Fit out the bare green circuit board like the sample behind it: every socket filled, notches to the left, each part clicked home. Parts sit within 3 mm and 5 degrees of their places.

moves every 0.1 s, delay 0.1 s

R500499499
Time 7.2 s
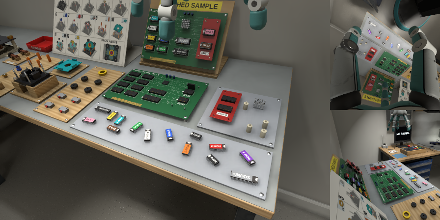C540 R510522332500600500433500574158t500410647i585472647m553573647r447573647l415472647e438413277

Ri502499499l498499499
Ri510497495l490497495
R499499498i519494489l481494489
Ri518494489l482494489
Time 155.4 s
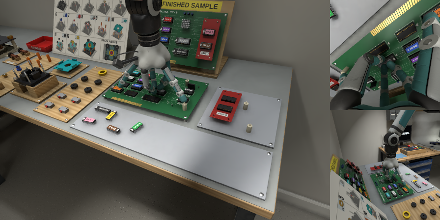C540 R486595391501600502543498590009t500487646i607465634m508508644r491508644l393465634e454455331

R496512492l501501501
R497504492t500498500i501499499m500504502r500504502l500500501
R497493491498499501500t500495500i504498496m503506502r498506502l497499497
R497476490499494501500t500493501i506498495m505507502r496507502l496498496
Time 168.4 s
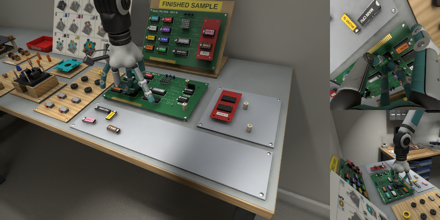C540 R466594393500600500550500587012t500486646i590471644m508511646r491512646l400468640e444451333

R500502499
R500502498
R500502498
hold
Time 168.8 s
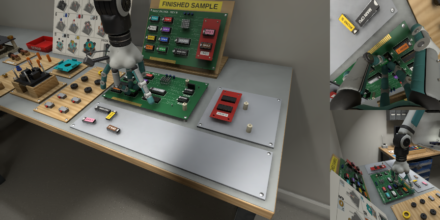C540 R466595393500600500551500586012t500486646i590471644m508511646r491511646l400468640e444452334

R500501499
hold
hold
Ri499500501m501495498
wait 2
R499501498500498500500
R499501498500496500500
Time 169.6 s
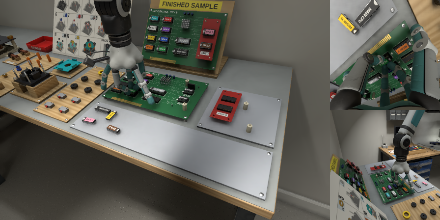C540 R466595393500600500550500587012t500486646i589471645m508511645r492511646l400468640e444452334

hold
Rt499509495r500493497
R500499499500499500500t499506497i503500499m502499500r499496499l499500499
Ri506498497l497499498
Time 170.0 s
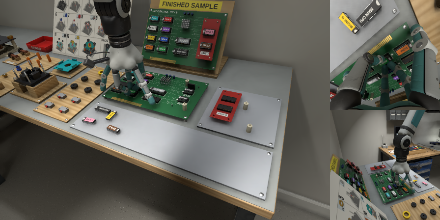C540 R465596393500600500547500588012t500486646i589471645m509511645r492511646l400468640e444452334

Ri507498496l496499497
Ri506498496l495498496
hold
Ri504499498r499496499l496499497
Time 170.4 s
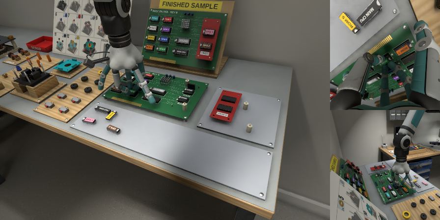C540 R465595393500600500547500588013t500486646i596469641m509511646r491511646l399467639e444452334

Rt500505497i502499499r499497499l497499498
Rt500502499i499500500m500499500r500499500l499500499
R500500498t500499500i497501501m500501500r500501500l501500501
Rm501501500
